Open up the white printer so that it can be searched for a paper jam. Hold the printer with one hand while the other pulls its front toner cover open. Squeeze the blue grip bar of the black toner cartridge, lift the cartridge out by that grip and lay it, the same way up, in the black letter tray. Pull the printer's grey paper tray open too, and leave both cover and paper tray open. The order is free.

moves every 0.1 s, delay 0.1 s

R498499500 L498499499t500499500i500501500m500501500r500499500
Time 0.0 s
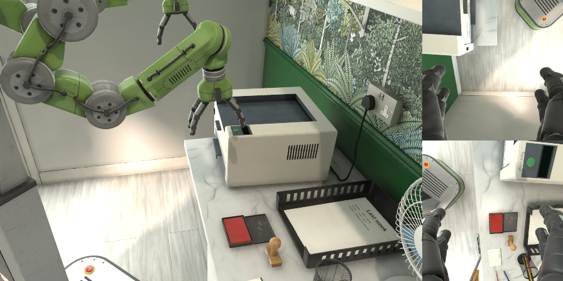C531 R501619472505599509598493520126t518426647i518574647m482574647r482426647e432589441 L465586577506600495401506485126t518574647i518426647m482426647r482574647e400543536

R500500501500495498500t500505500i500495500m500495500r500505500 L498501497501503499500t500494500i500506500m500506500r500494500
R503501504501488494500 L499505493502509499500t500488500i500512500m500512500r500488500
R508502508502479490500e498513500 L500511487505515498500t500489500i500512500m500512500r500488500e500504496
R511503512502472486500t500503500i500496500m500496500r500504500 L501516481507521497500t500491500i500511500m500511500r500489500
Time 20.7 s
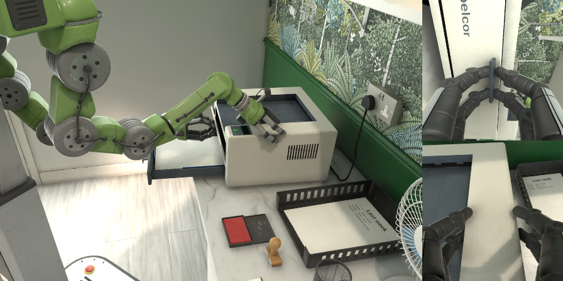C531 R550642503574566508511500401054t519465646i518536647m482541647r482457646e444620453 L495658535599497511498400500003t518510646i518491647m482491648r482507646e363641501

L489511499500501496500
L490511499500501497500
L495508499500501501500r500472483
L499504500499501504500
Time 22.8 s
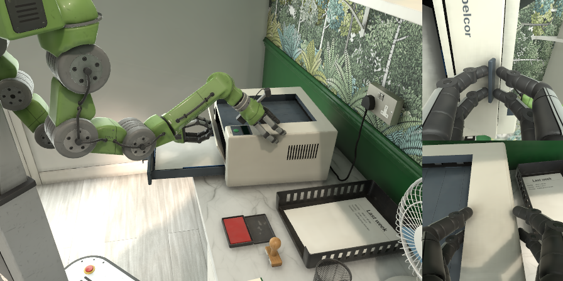C531 R550642503574566508511500401054t519465646i518536647m482542647r482457646e444621454 L494658535599493511493400499010t518513646i518487648m482487648r482509645e362643501

Lt500513501r500516501
Lt500508501i500492500m500492500r500513501
Lt500502500i500498500r500506500
Lr500502500
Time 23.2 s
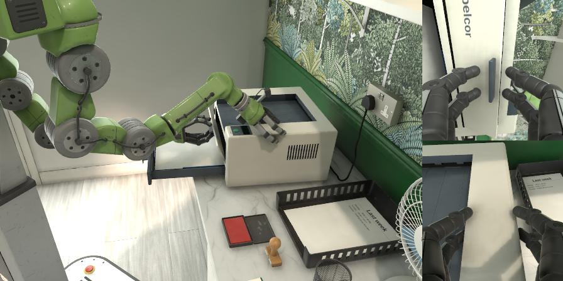C531 R550642503574566508511500401054t519465646i518536647m482542647r482457646e444621454 L493658535599493511493400499037t518526647i518473647m482474647r482525646e362643501

hold
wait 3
L498500500500500501500
L495503499499501503500
L492504499499501506500
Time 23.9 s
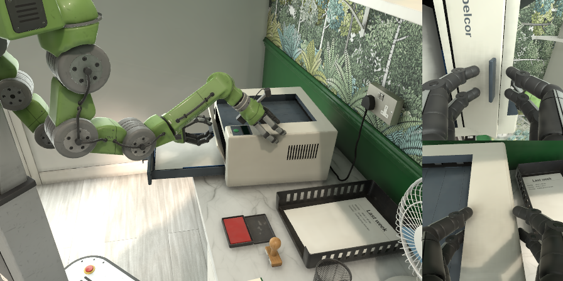C531 R550642503574566508511500401054t519465646i518536647m482542647r482457646e444621454 L493659534599494511494400499036t518526646i518474646m482474647r482526646e361643500

L490502498499500508500
L490499499499500509500
L491498500499500509500
L494497501499500511500
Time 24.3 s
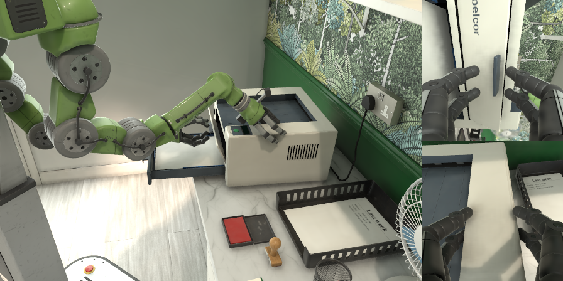C531 R550642503574566508511500401054t519465646i518536647m482541647r482457646e444621454 L490660534599505510505400500036t518526646i518474646m482474647r482526646e357641499

L500496501499500512500
L508493501499499513500
L515491502499499511500
L518491502499500510500
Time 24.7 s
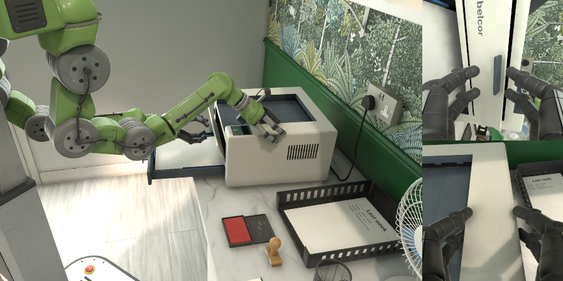C531 R550642503574566508511500401054t519465646i518536647m482542647r482457646e444621454 L491658534597522511522402502036t518526646i518474646m482474647r482526646e360630500

L517498502499500509500
L513505502499500508500
L505511501499500508500
L497511500499500508500e504494501
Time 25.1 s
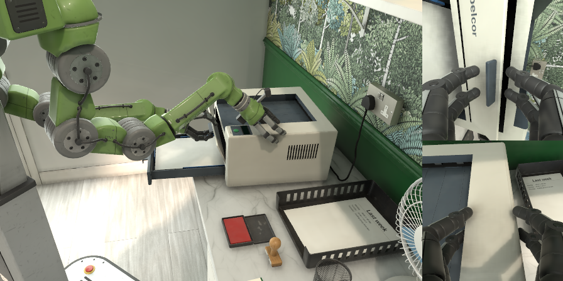C531 R550642503574566508511500401054t519465646i518536647m482542647r482457646e444621454 L497659535594533510533406504036t518526646i518474646m482474647r482526646e368623502

L489509499499500507500
L483508499500500505500
L481507499500500504500
L481509498500500503500
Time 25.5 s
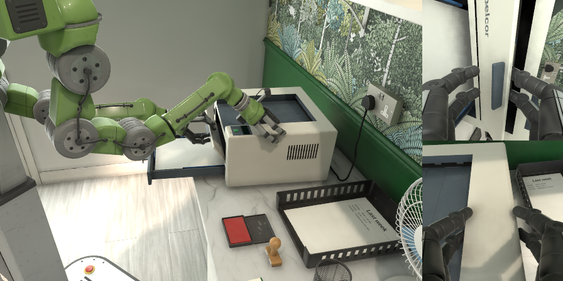C531 R550642503574566508511500401054t519465646i518536647m482542647r482457646e444621454 L492663534590541510541409504036t518526646i518474646m482474647r482526646e364622501

L484511498499500503500
L486513498499500503500
L489511499500500502500
L491510499500500502500
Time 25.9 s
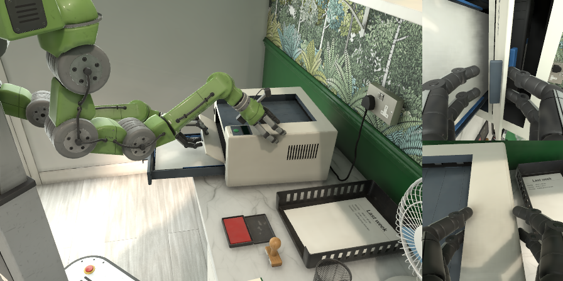C531 R550642503574566508511500401054t519465646i518536647m482542647r482457646e444621454 L486668534589545510545411505036t518526646i518474646m482474647r482526646e360623500

L493510500
L494508500500500502500
L492505499
L490501499
